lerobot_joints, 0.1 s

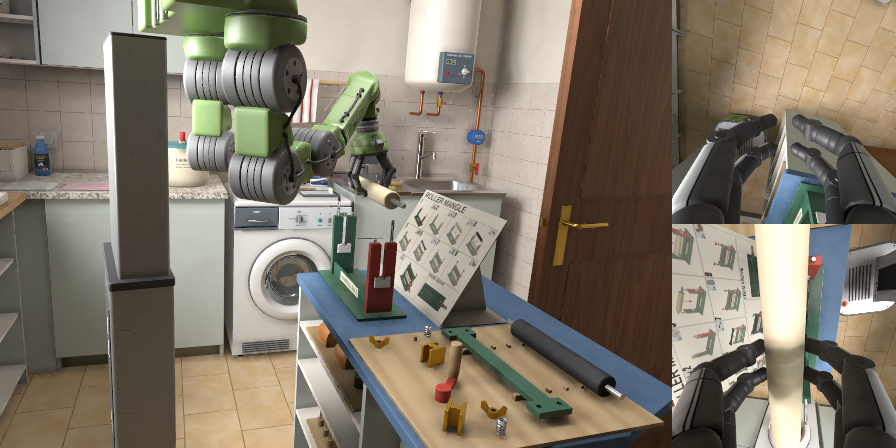R joints -40 4 84 35 104 157 -24, 473 93 301, 17 -2 -99, -98 13 -17, 37, tips 18 -25 145, 18 27 146, -18 27 146, -18 -26 145. L joints 58 -1 74 39 121 146 -111, 327 598 197, 0 0 -100, 99 11 0, 16, tips 18 16 147, 18 -16 147, -18 -16 147, -18 16 147. Torso joints 786. Base. Camera -204 -1096 524, 42 88 -23, 90 -42 6
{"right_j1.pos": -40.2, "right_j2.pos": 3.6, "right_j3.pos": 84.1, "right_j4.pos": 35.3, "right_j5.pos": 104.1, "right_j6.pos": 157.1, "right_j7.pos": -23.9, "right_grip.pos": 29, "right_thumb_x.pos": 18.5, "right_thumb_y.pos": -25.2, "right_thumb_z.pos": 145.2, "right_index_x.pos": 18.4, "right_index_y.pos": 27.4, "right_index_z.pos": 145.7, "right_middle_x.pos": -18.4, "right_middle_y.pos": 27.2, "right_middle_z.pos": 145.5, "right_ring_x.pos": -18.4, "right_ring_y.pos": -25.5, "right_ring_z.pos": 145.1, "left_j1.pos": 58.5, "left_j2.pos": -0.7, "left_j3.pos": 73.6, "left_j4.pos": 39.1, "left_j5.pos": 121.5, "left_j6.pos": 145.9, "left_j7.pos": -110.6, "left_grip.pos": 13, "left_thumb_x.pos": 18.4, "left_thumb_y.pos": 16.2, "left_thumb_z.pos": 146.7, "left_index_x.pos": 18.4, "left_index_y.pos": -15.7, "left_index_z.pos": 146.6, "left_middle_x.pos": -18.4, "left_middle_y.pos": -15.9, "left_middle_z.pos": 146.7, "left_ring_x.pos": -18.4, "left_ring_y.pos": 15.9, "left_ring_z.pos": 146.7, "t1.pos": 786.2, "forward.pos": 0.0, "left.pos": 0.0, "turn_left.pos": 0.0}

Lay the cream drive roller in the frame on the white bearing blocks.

{"right_j1.pos": -42.5, "right_j2.pos": 4.3, "right_j3.pos": 81.8, "right_j4.pos": 34.7, "right_j5.pos": 109.7, "right_j6.pos": 150.7, "right_j7.pos": -15.7, "right_grip.pos": 17, "right_thumb_x.pos": 18.4, "right_thumb_y.pos": 14.5, "right_thumb_z.pos": 122.6, "right_index_x.pos": 18.4, "right_index_y.pos": -28.1, "right_index_z.pos": 107.4, "right_middle_x.pos": -18.4, "right_middle_y.pos": -28.1, "right_middle_z.pos": 107.5, "right_ring_x.pos": -18.4, "right_ring_y.pos": 28.1, "right_ring_z.pos": 108.8, "left_j1.pos": 58.4, "left_j2.pos": -1.0, "left_j3.pos": 74.4, "left_j4.pos": 38.6, "left_j5.pos": 121.5, "left_j6.pos": 145.9, "left_j7.pos": -110.5, "left_grip.pos": 13, "left_thumb_x.pos": 18.4, "left_thumb_y.pos": 16.1, "left_thumb_z.pos": 146.7, "left_index_x.pos": 18.4, "left_index_y.pos": -15.5, "left_index_z.pos": 146.8, "left_middle_x.pos": -18.4, "left_middle_y.pos": -15.5, "left_middle_z.pos": 146.8, "left_ring_x.pos": -18.4, "left_ring_y.pos": 15.6, "left_ring_z.pos": 146.8, "t1.pos": 784.8, "forward.pos": 0.0, "left.pos": 0.0, "turn_left.pos": 0.0}
